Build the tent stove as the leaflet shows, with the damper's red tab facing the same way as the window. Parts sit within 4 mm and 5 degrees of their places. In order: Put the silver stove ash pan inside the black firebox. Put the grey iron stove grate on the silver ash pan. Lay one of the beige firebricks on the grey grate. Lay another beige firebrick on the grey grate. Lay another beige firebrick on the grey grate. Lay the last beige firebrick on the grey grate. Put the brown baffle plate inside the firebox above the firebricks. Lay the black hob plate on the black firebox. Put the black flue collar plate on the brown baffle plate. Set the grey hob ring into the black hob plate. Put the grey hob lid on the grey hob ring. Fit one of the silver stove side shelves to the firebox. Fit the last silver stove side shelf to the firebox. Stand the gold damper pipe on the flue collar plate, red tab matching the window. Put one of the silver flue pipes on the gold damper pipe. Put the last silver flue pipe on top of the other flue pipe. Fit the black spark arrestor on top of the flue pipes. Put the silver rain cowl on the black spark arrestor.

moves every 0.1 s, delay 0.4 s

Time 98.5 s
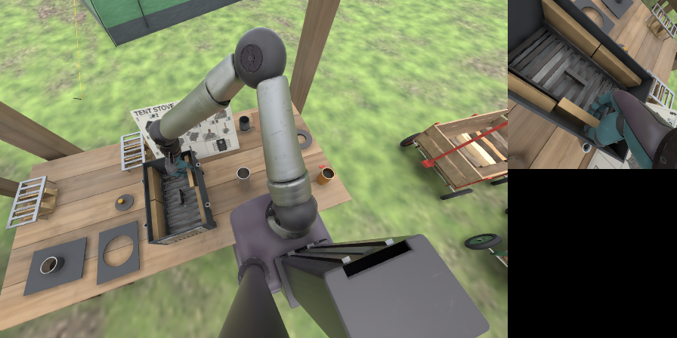C564 R432661323544588515417547470015t515533624i524563625m506563625r490543556l478542551e503550330

Rm500499500
Rt500502500i500499500
R500496499t500501500
R500493498501499500500t500504500i501496500m500495500r500497510l501497509
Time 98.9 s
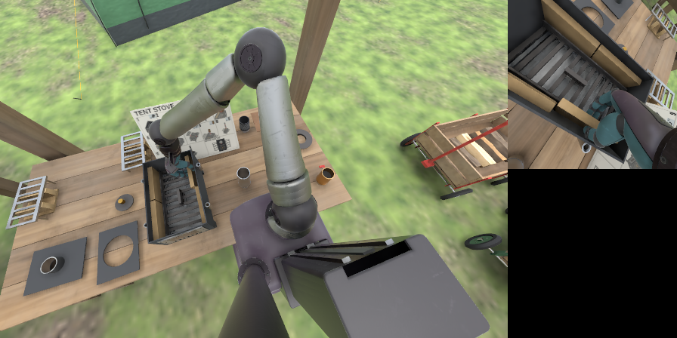C564 R432661323544588515417547470020t515530624i523564625m506565625r490543556l478542551e502550330

R501491499503499495500t500499500i501495500
R502491499505499490500t500501500i500499500m500499500
R502493500506500485500t501512497i499496499m500496498r500500502l500500501
R503496500506500484500t503523492i498492496m500492495r500500497l500500498
